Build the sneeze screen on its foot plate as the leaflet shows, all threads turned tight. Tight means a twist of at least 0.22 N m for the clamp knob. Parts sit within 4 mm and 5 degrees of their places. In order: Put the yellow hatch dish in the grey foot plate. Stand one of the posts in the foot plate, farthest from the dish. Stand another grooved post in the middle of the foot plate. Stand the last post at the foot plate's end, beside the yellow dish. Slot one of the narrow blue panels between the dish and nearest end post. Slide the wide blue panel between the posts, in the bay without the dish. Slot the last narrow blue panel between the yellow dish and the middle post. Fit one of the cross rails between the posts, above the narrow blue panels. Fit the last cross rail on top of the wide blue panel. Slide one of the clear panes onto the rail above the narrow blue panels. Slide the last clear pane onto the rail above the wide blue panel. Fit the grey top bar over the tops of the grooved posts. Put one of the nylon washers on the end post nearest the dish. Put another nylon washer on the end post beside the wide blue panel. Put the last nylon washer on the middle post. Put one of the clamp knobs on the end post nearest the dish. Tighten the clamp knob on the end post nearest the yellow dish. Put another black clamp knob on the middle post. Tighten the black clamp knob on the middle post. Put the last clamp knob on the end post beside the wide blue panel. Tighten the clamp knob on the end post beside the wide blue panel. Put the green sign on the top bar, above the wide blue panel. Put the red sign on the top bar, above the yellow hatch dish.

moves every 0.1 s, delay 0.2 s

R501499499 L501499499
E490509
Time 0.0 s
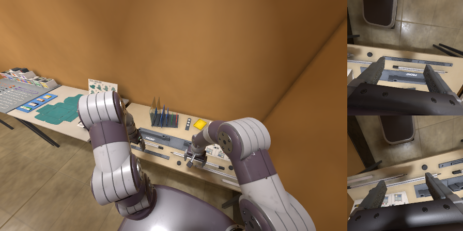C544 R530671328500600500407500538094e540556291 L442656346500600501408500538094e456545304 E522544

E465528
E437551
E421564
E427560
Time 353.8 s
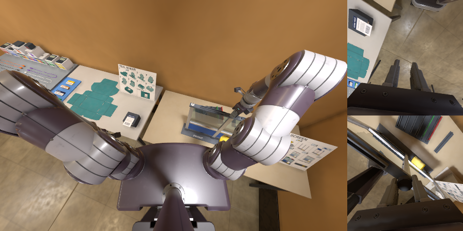C562 R592654335499600500591501541035e568543299 L402662294477597504500504400028e431540280 E500562

R500498499499551499500
R500498499500531499500
R500498498500511499500
hold
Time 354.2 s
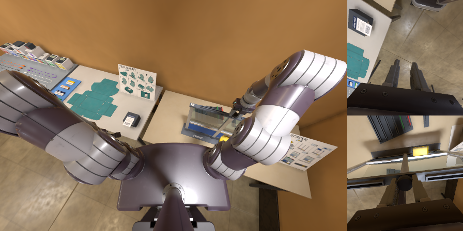C562 R592654335499600500595501467035e568543299 L402662294477597504500504400028e431540280 E500562

hold
R501498499
R501498499500499500510
R501499499500497500500
R500499499500488500500
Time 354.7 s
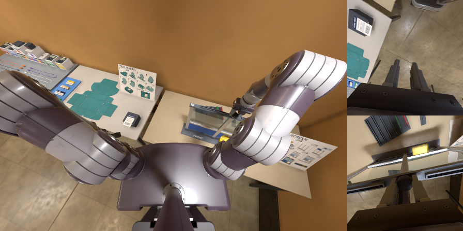C562 R592654335499600500593501463035e568543299 L402662294478597504500504400028e431540280 E500562

R500500498500469500500
R500500499501453500500
R500500500501447500500
R499499499500445500500
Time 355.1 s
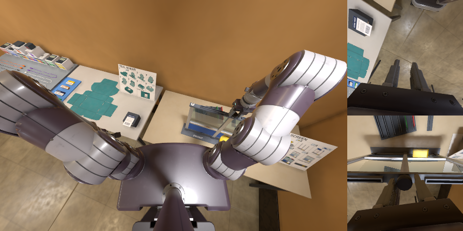C562 R592654335499600500600501495045e568543299 L402662294477597504500504400028e431540280 E500562

R499499499500446500500
R500500499501447501500
R500500499501446501500
R500499499500446500500
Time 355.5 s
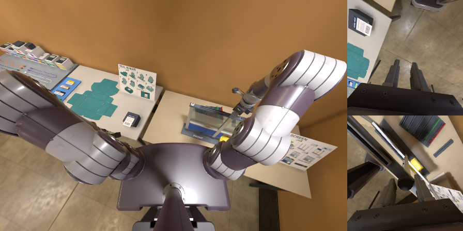C562 R592654335500600500571500570045e568543299 L402662294477597504500504400028e431540280 E500562

R500499499500446500500
R500499500500446501500
R500499500500446501500
R500500499501446500500
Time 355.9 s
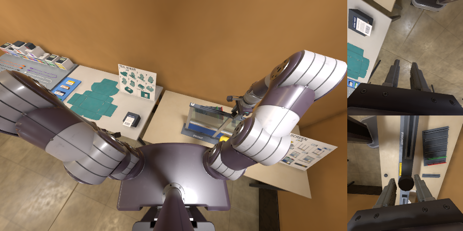C562 R592654335499600500497500600045e568543299 L402662294477597504500504400028e431540280 E500562

R500500499501446500500
R500499499500446500500
R500499499500446500500
R500499500501446501500
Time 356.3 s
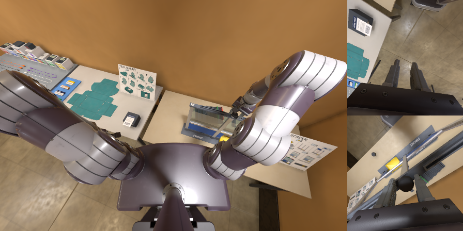C562 R592654335500600500425500566045e568543299 L402662294477597504500504400028e431540280 E500562

R500499500500447501500
R500500499500446500500
R500500499501446500500
R499499499501446500500
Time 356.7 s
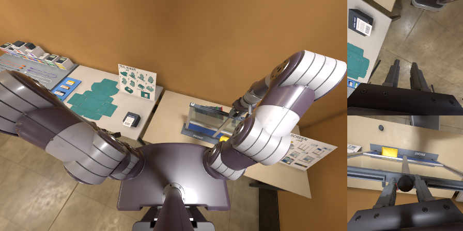C562 R592654336499600500401499489045e568543299 L402662294477597504500504400028e431540280 E500562

R500499499501445500500
R500499499500446500500
R500499499500447500500
R500500500501446500500
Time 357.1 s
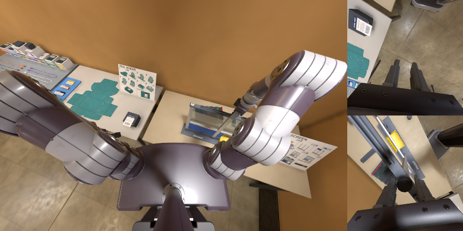C562 R592654335499600500440500420045e568543299 L402662294478597504500504400028e431540280 E500562

R500500500501445501500
R500499499500446500500
R500499499501447500500
R499499499501455500486
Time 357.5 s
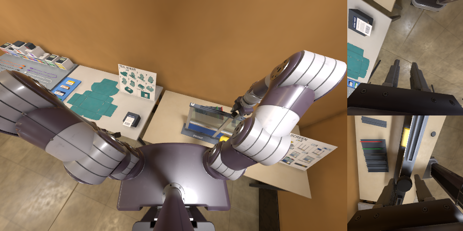C562 R592654335499600500518500402045e568543299 L402662294477597504500504400028e431540280 E500562

R500499499500478500500
R500500499500504500500
R501500499500531500500
R501500499500548500493
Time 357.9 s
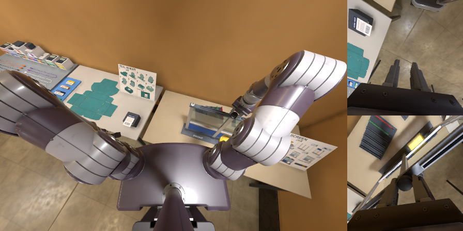C562 R592654335500600500562500422035e568543299 L402662294478597504500504400028e431540280 E500562

R501499499499554500500
R501499499499554500500
R501499499499554500504
R501499498499555499500
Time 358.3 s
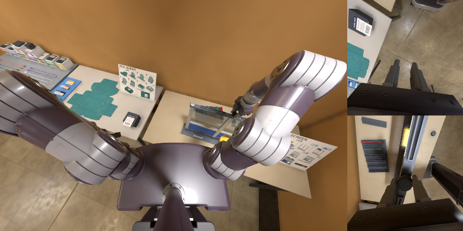C562 R592654336499600500497500400035e568543299 L402662294478597504500504400028e431540280 E500562

R501499498499554499500
R501499498499554500500
R501499498499554500500
R501499498499554500500
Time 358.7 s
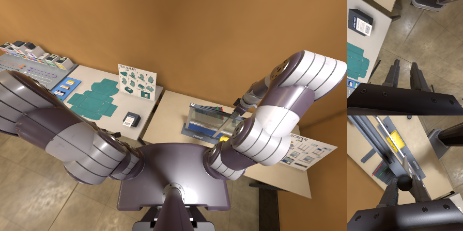C562 R592654336500600501424500434035e568543299 L402662294478597504500504400028e431540280 E500562

R501499498499554500500
R501499498499554500500
R500499499499554500500
R500499499500554500500
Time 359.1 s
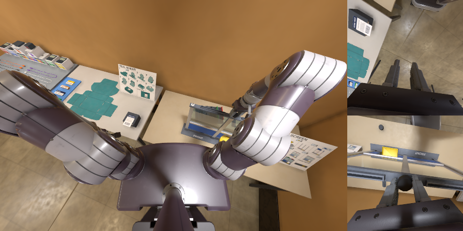C562 R592654335500600500401500511035e568543299 L402662294478597504500504400028e431540280 E500562

R501499499500553500500
R500499499499554499500
R500499499499554499500
R500499498500554499500
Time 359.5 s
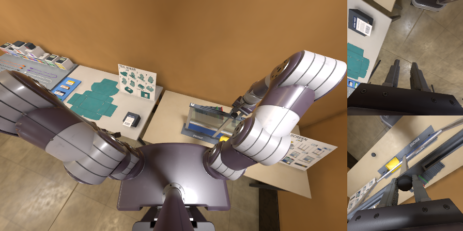C562 R592654336499600500440499580035e568543299 L402662294477597504500504400028e431540280 E500562

R500499498500554500500
R500499499499554500500
R500499499499554500500
R500499499499554500500
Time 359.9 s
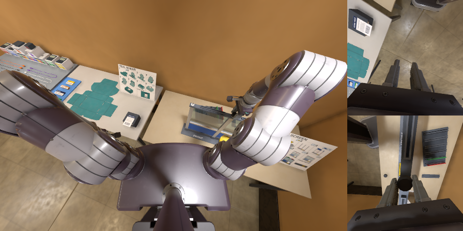C562 R592654335499600500518500598035e568543299 L402662294478597504500504400028e431540280 E500562

R500499498499555500500
R500499498499554500500
R500499498499554500500
R500499499499553500500
